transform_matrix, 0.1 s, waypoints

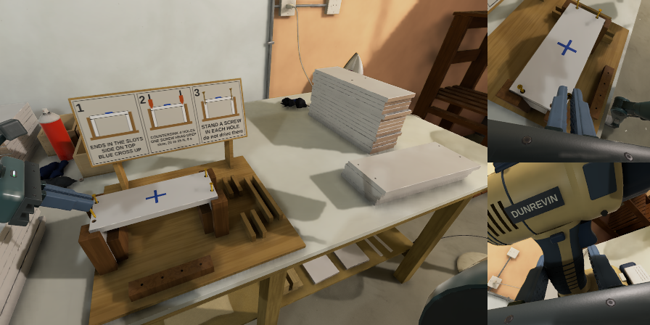R 295 -815 419, 63 -76 -13, -65 -43 -62, 50. L 506 120 203, 18 -68 -71, -97 -26 1, 7. Base. Head -22 36. Camera 112 -34 513, 76 -30 -58, -37 -93 0
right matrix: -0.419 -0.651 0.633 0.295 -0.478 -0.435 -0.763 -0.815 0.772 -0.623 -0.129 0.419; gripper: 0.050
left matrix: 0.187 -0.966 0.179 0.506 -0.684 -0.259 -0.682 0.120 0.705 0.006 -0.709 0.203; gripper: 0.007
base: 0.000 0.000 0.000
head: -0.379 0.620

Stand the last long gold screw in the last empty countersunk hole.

right matrix: -0.413 -0.655 0.633 0.295 -0.468 -0.443 -0.765 -0.812 0.781 -0.612 -0.124 0.423; gripper: 0.040
left matrix: 0.181 -0.967 0.178 0.522 -0.684 -0.254 -0.683 0.131 0.706 0.002 -0.708 0.189; gripper: 0.000
head: -0.372 0.635
